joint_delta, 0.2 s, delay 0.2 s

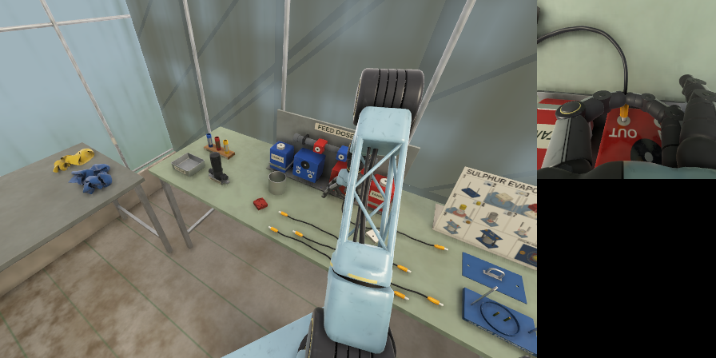R joints 38 43 -5 98 5 36 -82, 590 -476 910, 4 -4 -100, 80 60 0, 0, tips 0 -13 160, 30 95 176, 0 7 163, -30 94 177. Torso joints 544. Base. Head -23 41. Camera 18 170 1704, 70 -30 -65, -39 -92 0

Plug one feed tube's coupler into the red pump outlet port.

R499499501506500494501500t500521484i500496502m500468473r500496501 B500500500
